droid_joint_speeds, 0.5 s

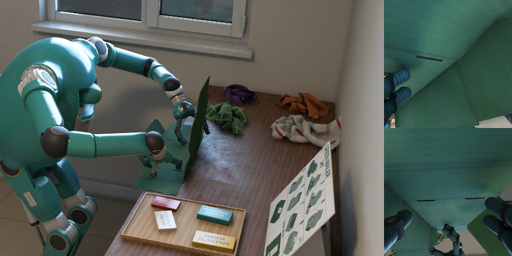R joints 70 72 -54 98 -59 58 25, 497 -157 868, -1 71 -70, -100 -2 -1, 84, tips 0 -51 145, 12 51 146, -12 49 146. L joints 55 64 -40 120 -131 53 96, 544 135 860, 57 -45 -68, 77 58 27, 88, tips 0 53 146, 12 -52 147, -12 -52 147. Torso joints 424. Base. Camera 914 -1797 1787, -18 89 -41, 97 23 7

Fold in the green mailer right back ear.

[0.10, -0.21, 0.01, -0.57, 0.06, 0.28, -0.29, 0.34, 0.000, 0.000, 0.000, 0.000, -0.002, 0.001, 0.000, 0.000, 0.000, 0.00, 0.00, 0.00, 0.01, 0.00, 0.00, 0.00, 0.22, 0.000, -0.001, -0.003, 0.000, -0.002, -0.002, 0.000, 0.000, 0.000, 0.000, 0.000, 0.000, 0.000]
